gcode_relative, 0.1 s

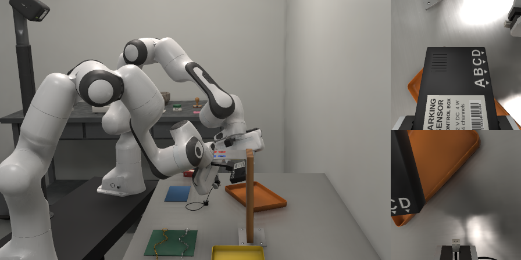R 530 93 899, 38 35 -86, -9 -91 -41, 6. L 605 199 946, 25 -50 -83, -93 11 -34, 70. Camera 873 -1404 1457, -26 94 -22, 96 26 -3

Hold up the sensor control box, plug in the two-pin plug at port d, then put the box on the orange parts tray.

T1 G91 G1 X7.2 Y11.4 Z0.8 A-0.4 B-0.7 C1.6 S0.0
T2 G91 G1 X0.0 Y0.0 Z0.0 A0.0 B0.0 C0.0 S59.7
